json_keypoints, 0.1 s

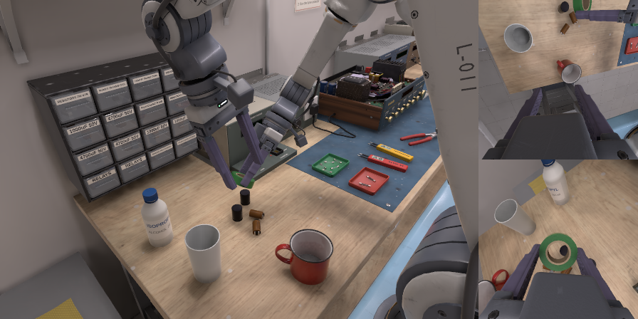R 744 -4 929, 13 64 -76, 77 -55 -33, 60. L 604 127 1084, -17 -25 -95, -2 -97 25, 56. Camera 311 405 1359, 62 -57 -53, -70 -72 -5
{"right": {"points": [728.5, -81.4, 1020.0, 713.6, 17.4, 942.5, 775.0, -26.1, 916.1]}, "left": {"points": [625.0, 156.2, 1198.7, 603.3, 90.0, 1093.8, 604.6, 163.5, 1074.7]}}

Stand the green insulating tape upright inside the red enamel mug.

{"right": {"points": [682.5, -95.0, 1021.9, 670.0, 15.8, 965.5, 725.1, -15.1, 935.9]}, "left": {"points": [648.7, 120.3, 1186.7, 621.3, 47.7, 1088.2, 622.1, 116.6, 1064.2]}}
